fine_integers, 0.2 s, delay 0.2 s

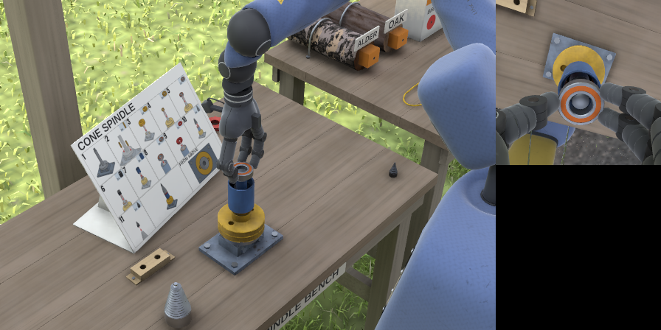R 654 -91 243, -2 -2 -100, 24 -97 1, 41, tips 0 -31 176, 15 32 178, -15 33 178. Base. Camera -255 856 1297, 53 -57 -62, -73 -69 1
65369,-9063,24265,31044,3813,-312,4148,0,-3134,17593,1517,3196,17789,-1517,3330,17796,0,0,0

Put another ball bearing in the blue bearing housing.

65323,-9110,22260,31048,3815,-296,2696,0,-275,16517,1517,812,17088,-1517,1016,17110,2,-3,2
